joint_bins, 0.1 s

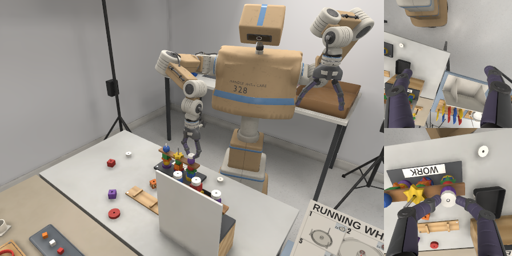R joints 108 22 -116 91 -71 15 97, 428 -219 951, 0 0 -100, 49 87 0, 22, tips 0 -19 146, 0 19 146. L joints 155 16 -131 85 -85 59 50, 376 250 1237, 3 0 -100, -1 100 0, 126, tips 0 75 146, 0 -74 147. Torso joints 529. Base. Camera 1353 46 1630, -84 -24 -49, -28 96 1

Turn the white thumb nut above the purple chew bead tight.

126 127 132 124 123 129 108 13 128 128 128 128 128 128 128 128 128 127 128 128 127 255 128 128 128 128 128 128 128 128 128 128
